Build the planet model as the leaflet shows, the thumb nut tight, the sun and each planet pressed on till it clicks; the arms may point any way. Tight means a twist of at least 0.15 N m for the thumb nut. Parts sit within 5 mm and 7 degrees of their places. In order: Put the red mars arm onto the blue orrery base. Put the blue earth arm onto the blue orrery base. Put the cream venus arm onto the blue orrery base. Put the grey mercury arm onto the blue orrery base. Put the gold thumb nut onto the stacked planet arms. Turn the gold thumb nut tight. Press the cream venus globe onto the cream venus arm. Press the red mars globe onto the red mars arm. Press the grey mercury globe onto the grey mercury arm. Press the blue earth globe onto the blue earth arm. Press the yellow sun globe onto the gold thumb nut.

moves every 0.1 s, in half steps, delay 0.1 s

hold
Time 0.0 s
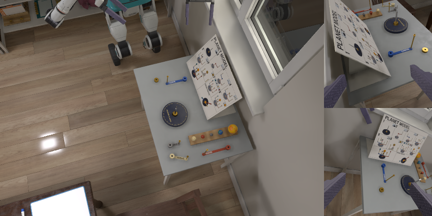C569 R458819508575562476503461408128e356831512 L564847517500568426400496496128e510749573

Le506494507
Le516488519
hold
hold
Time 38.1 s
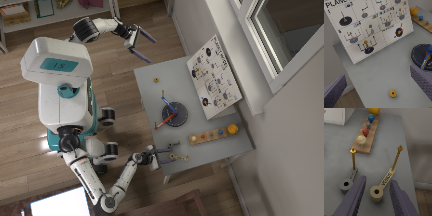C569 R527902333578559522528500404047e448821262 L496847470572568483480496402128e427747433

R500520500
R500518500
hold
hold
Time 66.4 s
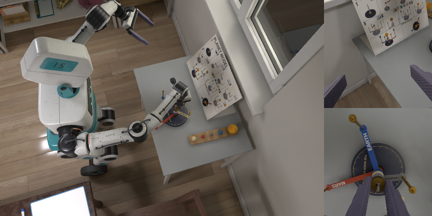C569 R531883398500600500599500513027e481811342 L492847499572568483480496402128e437753454

R502500500500570500500
R502500500500524500500
R502500500500504500500
hold
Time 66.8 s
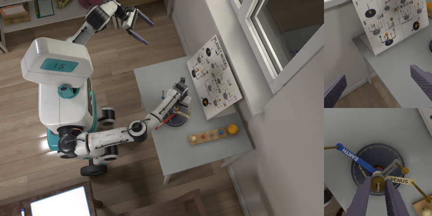C569 R531883398500600500592500461027e481810342 L492847499572568483480496402128e436754453

R502500500500500500513
hold
hold
hold
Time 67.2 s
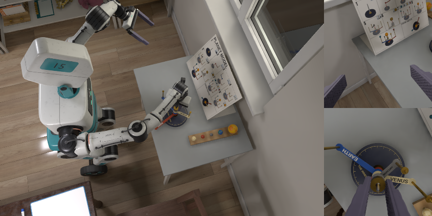C569 R531883398500600500592500460039e481810342 L492847499572568483480496402128e436754453

R498500500500492500500
R498500500500450500500
R500500500500406500500
R500500500500388500500
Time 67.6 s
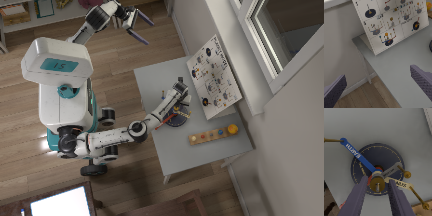C569 R531883398500600500599500485040e481811342 L492847499572568483480496402128e437754453

R500500500500384500500e500500500
R500500500500382500500
R500500500500382500500
R500502500500382500500e500502500
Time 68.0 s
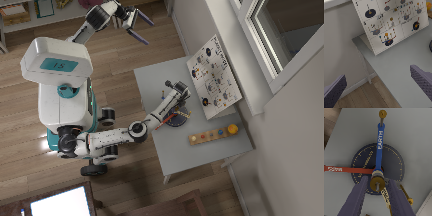C569 R531883398500600500575500566040e481811341 L492847499572568483480496402128e437753454

R500500500500382500500
R500500500500382500500
R500500500500382500500e500500502
R500500500498384500500
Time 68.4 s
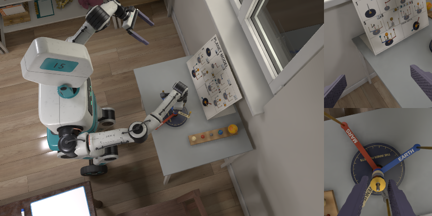C569 R531883398500600500496500600040e481812341 L492847499572568483480496402128e437753453

R500498500500384500500
R498502500500382500500e499498496
R500500498500382500500
R500498500500382500500
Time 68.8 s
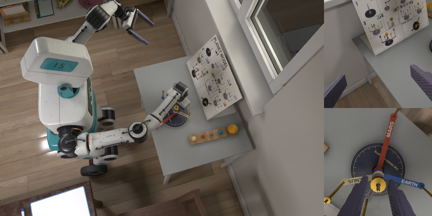C569 R531883398500600500420500560040e481812341 L492847499572568483480496402128e437753454

R500500500500382500500
R502500500500384498500
R500500500500384500500e498498502
R500500500500382500500
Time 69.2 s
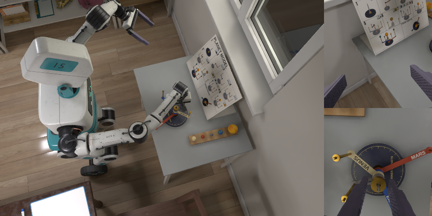C569 R531883398500600500403500476040e481813341 L492847499572568483480496402128e437753454

R500500500500382500500
R500502500500382500500
R500500502500382500500e500496500 Le500502500
R500500500500384500500
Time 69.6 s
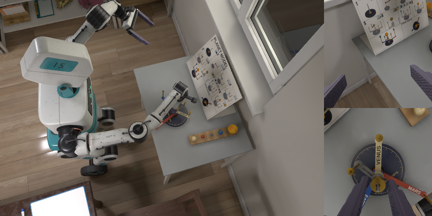C569 R531883398499600500457500410040e481814342 L492847499572568483480496402128e437753454

R500500500500384500500
R500500500500382500500
R500500500500390500460e502498498
R500500500500432500500
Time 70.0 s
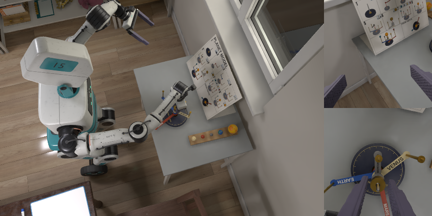C569 R531883398500600500542500409040e481814342 L492847499572568483480496402128e437753454

R502500500502476500500
hold
R500500500500500500500
hold
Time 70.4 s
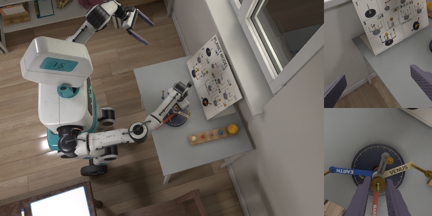C569 R531883398500600500560500420029e481813341 L492847499572568483480496402128e437753454

hold
hold
R500500498500550500500
R500500498500598500500
R500500498498616500500e498496502 Le500502500
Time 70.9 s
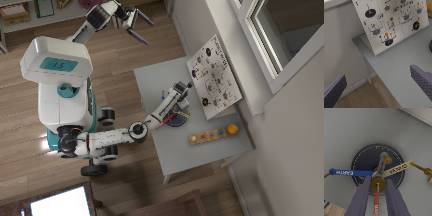C569 R531883398500600500547500412029e481813341 L492847499572568483480496402128e437753454

R500500500500618500500
R500500500500618500500
R500500500500618500500e498496502 Le500502500
R500500500500618500500
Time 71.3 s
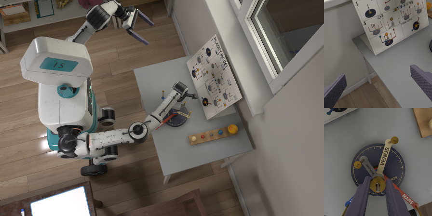C569 R531883398500600500462500407029e481813341 L492847499572568483480496402128e437753454

R500500500500616500500
R500500500500616500500e499496504
R500500500500618500500
R500500500500618500500
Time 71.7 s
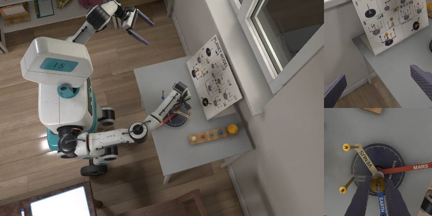C569 R531883398500600500405500470029e481813341 L492847499572568483480496402128e437753453

R502500502500618500500
R502500502500618500500e499494504 Le500500500
R502500502500618500500
R502500502500618500500
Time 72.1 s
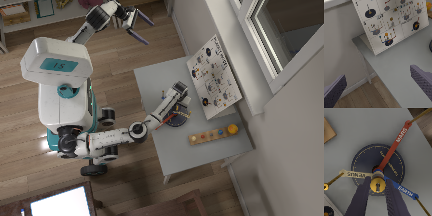C569 R531883398500600500417500555029e481812341 L492847499572568483480496402128e437754453

R502500500500618500500
R502500500502618498500e500494498 Le500500500
R502500500500618498500
R504500499500618500500
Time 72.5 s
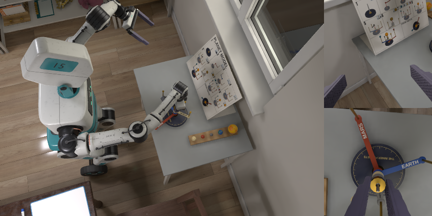C569 R530883398500600500490500600029e481812341 L492847499572568483480496402128e437754453

R504500499500618500500
R504500499500618498500e500494500
R504500499500618498500
R502500500500618498500
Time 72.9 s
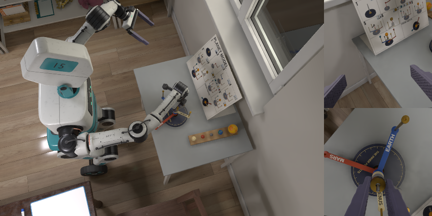C569 R531883398499600500571500570029e481812342 L492847499572568483480496402128e437753453

R502500498500618498500e502494500
R502500498500616500500
R502500498500608500500
R502500498500568500500
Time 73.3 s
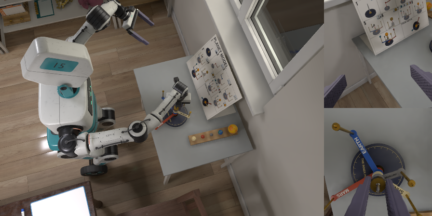C569 R531883398500600500599500490029e481811342 L492847499572568483480496402128e437753453

R502500498500526500500
hold
hold
R502500498500498500511
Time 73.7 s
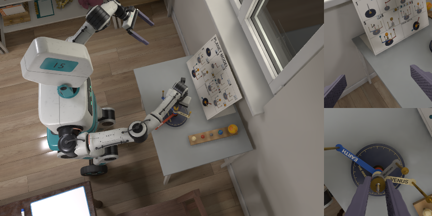C569 R531883398500600500592500460029e481811341 L492847499572568483480496402128e437753453

hold
hold
hold
hold
hold
